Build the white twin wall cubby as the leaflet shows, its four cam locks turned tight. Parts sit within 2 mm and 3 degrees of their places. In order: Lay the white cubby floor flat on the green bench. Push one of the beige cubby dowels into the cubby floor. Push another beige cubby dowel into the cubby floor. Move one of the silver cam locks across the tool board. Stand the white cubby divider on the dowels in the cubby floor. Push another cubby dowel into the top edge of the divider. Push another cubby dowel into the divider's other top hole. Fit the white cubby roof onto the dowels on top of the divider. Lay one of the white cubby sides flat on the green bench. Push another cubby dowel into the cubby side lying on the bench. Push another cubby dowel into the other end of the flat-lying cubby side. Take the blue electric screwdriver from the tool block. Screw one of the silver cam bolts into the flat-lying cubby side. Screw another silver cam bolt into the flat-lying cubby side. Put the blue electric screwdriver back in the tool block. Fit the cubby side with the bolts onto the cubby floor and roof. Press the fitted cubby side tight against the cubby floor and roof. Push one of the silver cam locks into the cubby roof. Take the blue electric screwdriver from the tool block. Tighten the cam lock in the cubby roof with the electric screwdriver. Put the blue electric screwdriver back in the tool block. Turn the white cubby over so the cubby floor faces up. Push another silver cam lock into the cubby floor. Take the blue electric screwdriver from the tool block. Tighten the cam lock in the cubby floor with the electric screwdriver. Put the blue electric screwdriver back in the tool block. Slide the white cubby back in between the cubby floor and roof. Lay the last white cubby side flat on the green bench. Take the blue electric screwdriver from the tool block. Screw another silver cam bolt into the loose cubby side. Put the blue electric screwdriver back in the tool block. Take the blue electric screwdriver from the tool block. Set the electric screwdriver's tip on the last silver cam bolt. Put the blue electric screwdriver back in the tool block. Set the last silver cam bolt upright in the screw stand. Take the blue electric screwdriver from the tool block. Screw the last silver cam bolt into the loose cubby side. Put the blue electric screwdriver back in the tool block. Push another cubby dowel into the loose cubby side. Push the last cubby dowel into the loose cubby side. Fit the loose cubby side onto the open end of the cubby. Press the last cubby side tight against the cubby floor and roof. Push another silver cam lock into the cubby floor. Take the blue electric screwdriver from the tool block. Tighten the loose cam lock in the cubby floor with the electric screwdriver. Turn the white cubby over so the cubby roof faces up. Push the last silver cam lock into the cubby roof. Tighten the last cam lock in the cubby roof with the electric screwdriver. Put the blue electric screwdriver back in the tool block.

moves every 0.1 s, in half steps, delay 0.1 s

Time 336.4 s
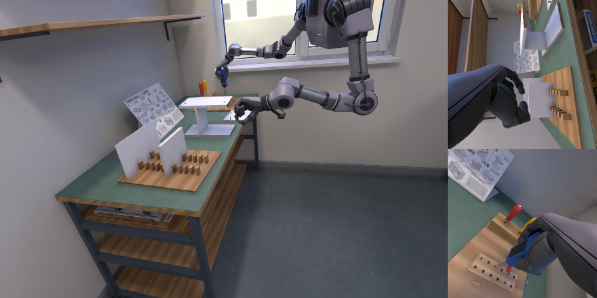C528 R486597718499600505404498527034t509520624i522568625m505571626r487572622l469563609e584555676 L501597494421557479539521410006t516469608i522438610m505457574r489460566l473462559e626587487

hold
R500502500
R500504500
hold
